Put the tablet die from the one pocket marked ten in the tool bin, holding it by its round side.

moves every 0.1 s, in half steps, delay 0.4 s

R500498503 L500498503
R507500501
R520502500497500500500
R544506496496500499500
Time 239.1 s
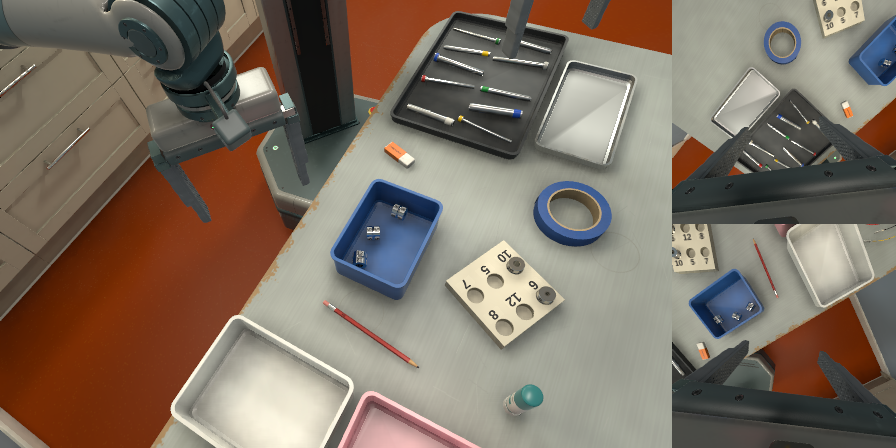C559 R460618332500600500407500464128e386560373 L569612392500600500407500464128e619564459

R569512494492500497491
R595516491490500496500
R612518488487500496487
R623518486486500494500
R629518486486500494486
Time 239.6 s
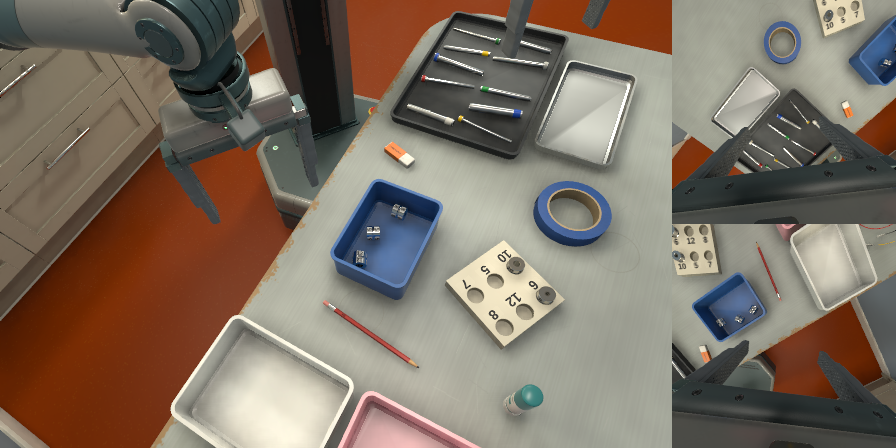C559 R466619331501600498407500464119e391561372 L569612393500600500407500464128e619564459

R629520486486500494500
R629520486486500494487
R629520486485500493500
R629520486485500493487
R627522487485500493500
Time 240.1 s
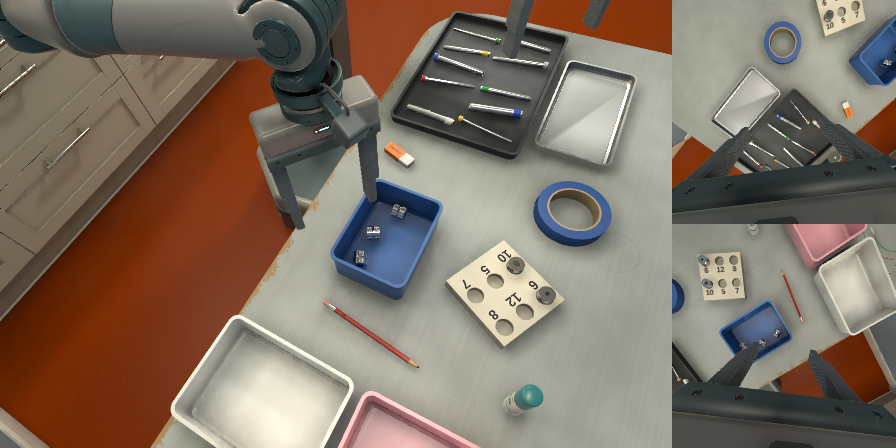C559 R492623328504599489407499464092e411563368 L569612392500600500407500464128e619564459

R626524486486500494487
R625528484486500494500
R625530484485500493493
R622538487485500493500
R618544486485500493500
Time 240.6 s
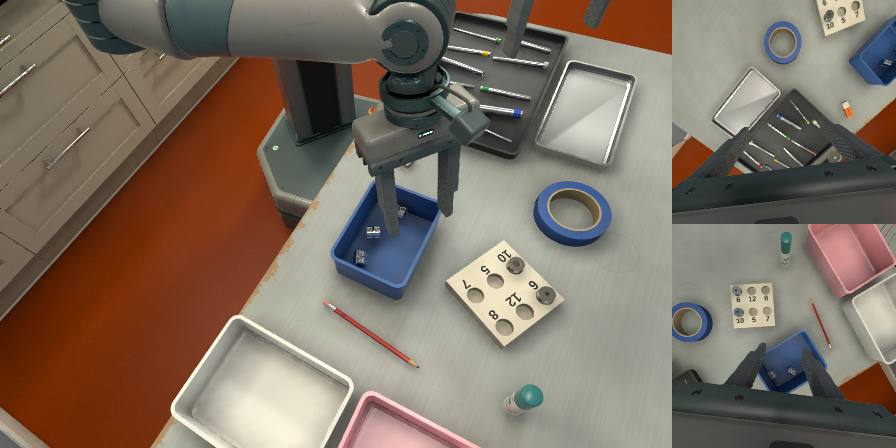C559 R520628324508598480407500464053e435566369 L569612393500600500407500463128e619564459

R601554488486498494500
R579558489
R550556493
R527544496
R507530499
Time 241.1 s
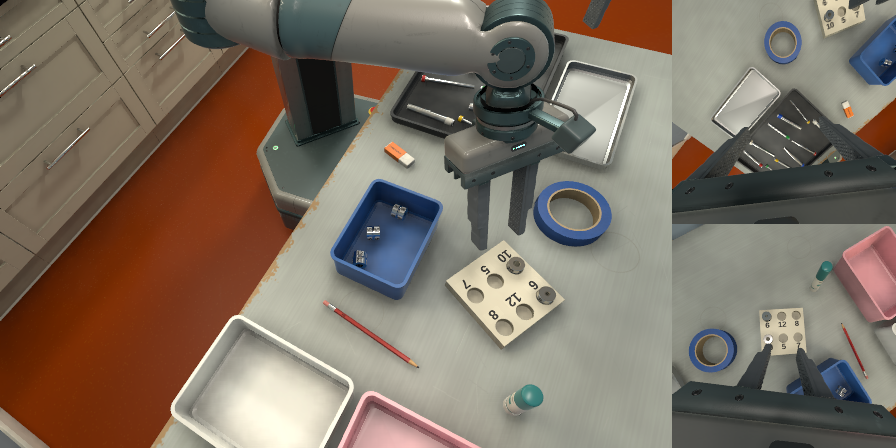C559 R547637321511595471407500464046e461571376 L569612393500600500407500463128e619564459

hold
hold
hold
hold
hold
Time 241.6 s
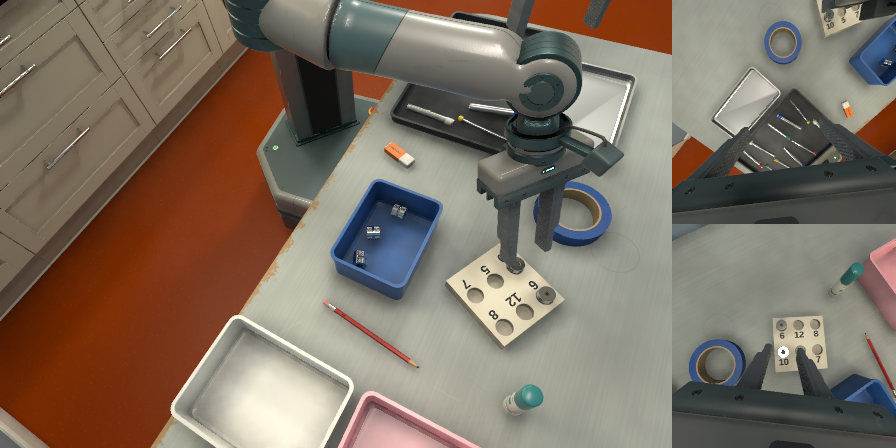C559 R554647320512594469407500463046e469577380 L569612393500600500407500463128e618564459

hold
R494496503
hold
R494496503
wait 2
R499510501
R499524501499502499500
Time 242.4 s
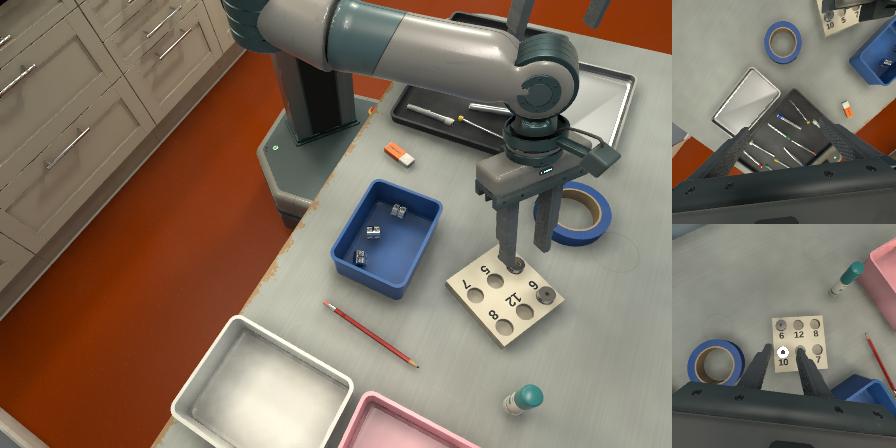C559 R553647320512594468407500463046e468577380 L569612393500600500407500463128e619564459

R499540501
R499548501
R497542500
R496530501
R496516501
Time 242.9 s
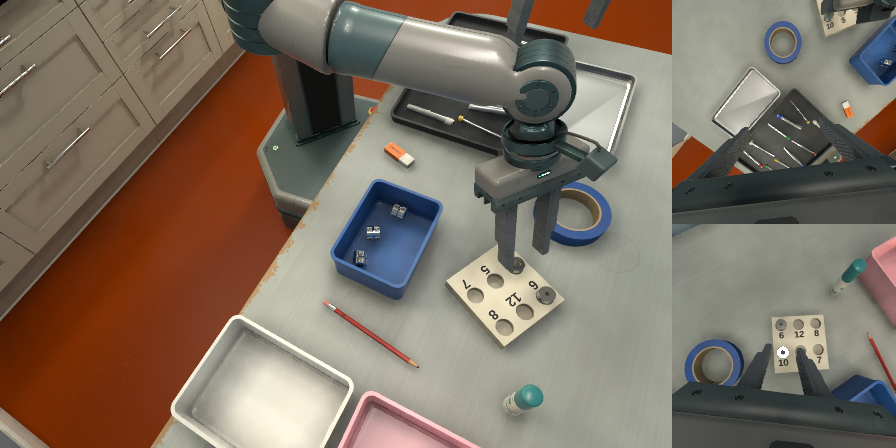C559 R554650320512594468407500464046e469579380 L569612393500600500407500464128e619564459

hold
hold
R497498503500500500490
hold
R497496503
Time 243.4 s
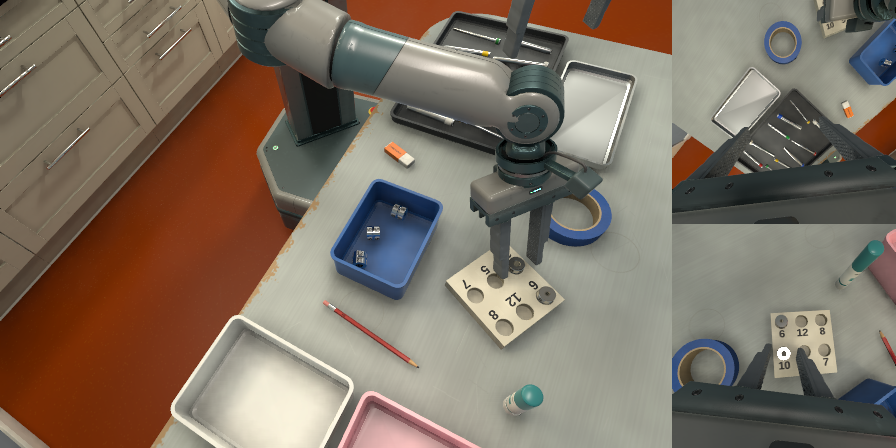C559 R554657320512594468407500464046e469583381 L569612393500600500407500464128e619564459

hold
R496496501500500500464
hold
hold
hold
hold
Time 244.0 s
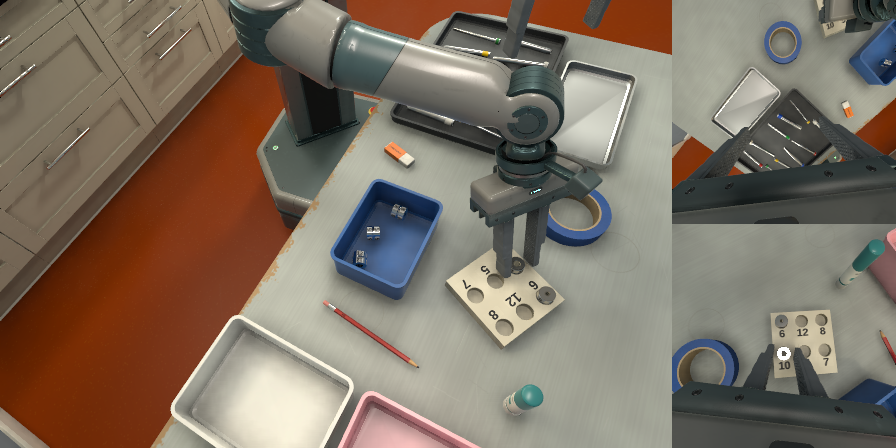C559 R554657320512594468407500464024e470583381 L569612393500600500407500463128e619564459

hold
R497488503
R497478503
R497460503
R494446503
R487426504
R474412508
R442416515
